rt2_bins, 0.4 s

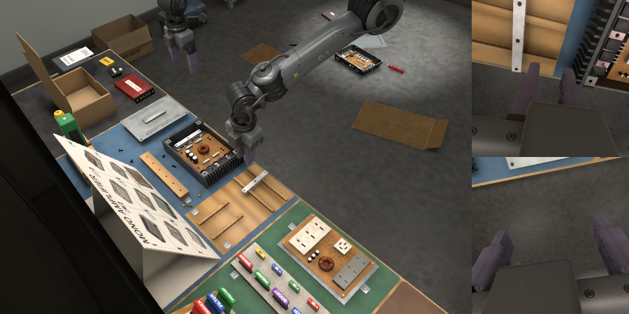R 110 -220 172, 0 0 -100, 0 -100 0, 94. L 199 172 85, 0 0 -100, 5 -100 0, 25. Base. Camera 645 706 868, -40 -53 -75, -74 66 -7

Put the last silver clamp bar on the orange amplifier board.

0 128 128 128 128 128 128 0 121 161 117 128 128 128 187 128 128 128
